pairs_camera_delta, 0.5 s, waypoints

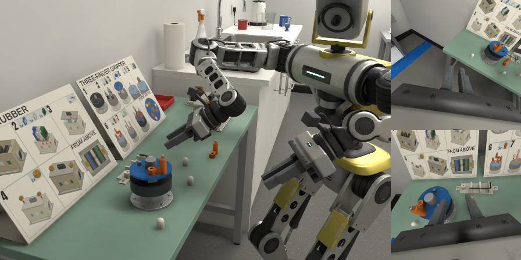R -71 31 1090, -83 50 26, 5 -39 92, 44. L 153 103 782, -82 54 19, -5 -39 92, 13. Base. Camera 603, 1 -92 -39

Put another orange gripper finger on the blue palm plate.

R: position x=-31 y=+54 z=+74 rotation rx=+0.2 ry=+10.4 rz=+4.8 | L: position x=+0 y=-1 z=-1 rotation rx=+0.0 ry=+0.0 rz=+0.0 | base forward=+0 left=+0 turn_left=+0.0
